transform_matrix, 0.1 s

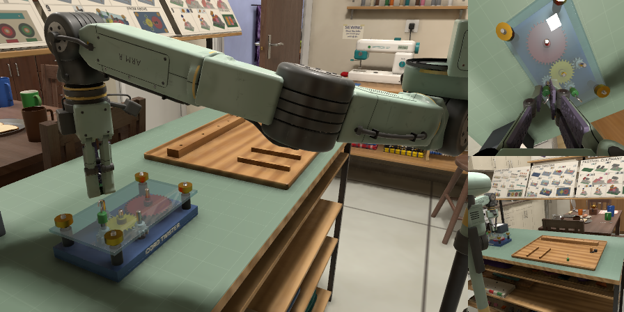R 729 347 107, 0 0 -100, -87 49 0, 13. Base. Camera 249 752 384, 43 -83 -36, -88 -47 0
matrix: -0.491 -0.871 -0.002 0.729 -0.871 0.491 -0.003 0.347 0.003 0.000 -1.000 0.107; gripper: 0.013
base: 0.000 0.000 0.000

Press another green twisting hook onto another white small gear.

matrix: -0.491 -0.871 -0.001 0.729 -0.871 0.491 -0.002 0.347 0.002 0.000 -1.000 0.106; gripper: 0.007
